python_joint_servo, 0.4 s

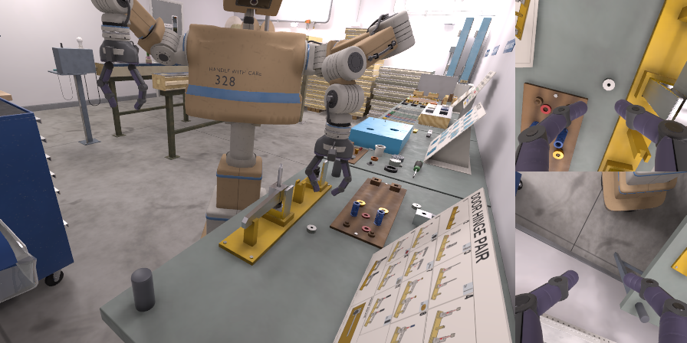R joints 142 36 -124 111 -75 37 74, 357 -291 1147, 0 0 -100, 12 99 0, 50, tips 0 -33 146, 0 33 147. L joints 111 24 -124 91 -64 18 -130, 429 249 979, -1 1 -100, -27 -96 -1, 30, tips 0 23 146, 0 -23 146. Torso joints 563. Base. Camera 1070 51 1311, -91 2 -42, -2 100 8
right.servo_j([2.480, 0.624, -2.169, 1.935, -1.315, 0.645, 1.293])
right.gripper.move(0.050)
right.move_thumb(0.000, -0.033, 0.146)
right.move_index(0.000, 0.033, 0.147)
left.servo_j([1.935, 0.417, -2.172, 1.594, -1.126, 0.315, -2.265])
left.gripper.move(0.030)
left.move_thumb(0.000, 0.023, 0.146)
left.move_index(0.000, -0.023, 0.146)
torso.move(0.563)
base.move(0.000, 0.000, 0.000)

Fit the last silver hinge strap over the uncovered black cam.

right.servo_j([2.479, 0.624, -2.169, 1.935, -1.314, 0.644, 1.294])
right.move_thumb(0.000, -0.034, 0.146)
left.servo_j([1.913, 0.694, -2.203, 1.502, -1.186, 0.277, -2.227])
